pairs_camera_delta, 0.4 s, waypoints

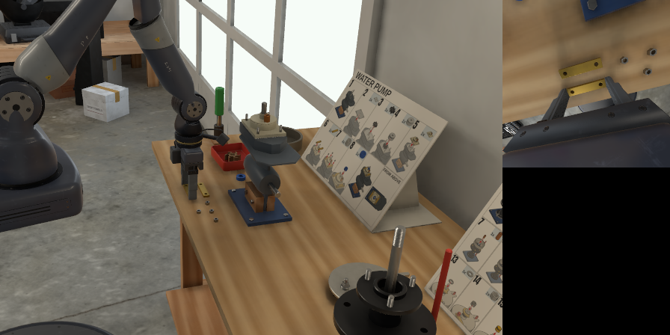R -159 51 1461, -5 90 43, 31 42 -85, 72. Base. Camera 700, 4 -90 -43

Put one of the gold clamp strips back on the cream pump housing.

position x=+0 y=-7 z=-3 rotation rx=+0.0 ry=+0.2 rz=+0.2 grip=-10 | base forward=+0 left=+0 turn_left=+0.0
